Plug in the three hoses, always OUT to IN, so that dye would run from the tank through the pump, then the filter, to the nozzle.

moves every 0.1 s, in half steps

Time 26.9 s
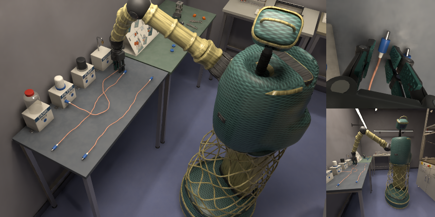C547 R444815638502600503577500437031e481664568

R502498498500500500469
hold
hold
hold
hold
hold
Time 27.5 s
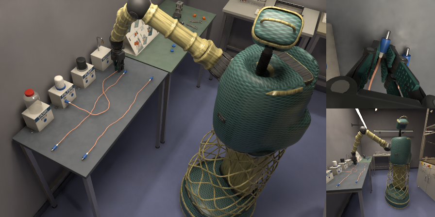C547 R444815637503600503577500437014e481665568

R500486500500494500500
R500470498500486500500
R497460492500478500500
R495458486500470500500
R490464479500466500500
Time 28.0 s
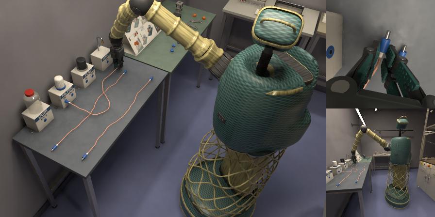C547 R444807636502600503587500450014e485658568

R488472475500464500500
R486476473500464500500
R486476471500462500500
R488476469500462500500
R488478471500464500500
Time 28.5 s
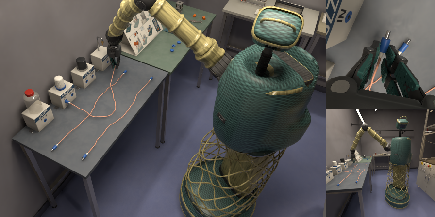C547 R440801629501600504599500484014e490651566

R488480471500464500500
R486482469500462500500
R486486469500462500500
R486488467500464500500
R483492465500464500500
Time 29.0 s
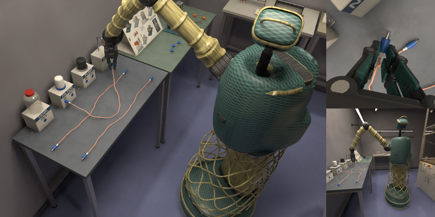C547 R435797620499600504598500519014e494647566

R483498465500462500500
R483502463500462500500
R483502465500464500500
R485504465500464500500
R485506465500462502500
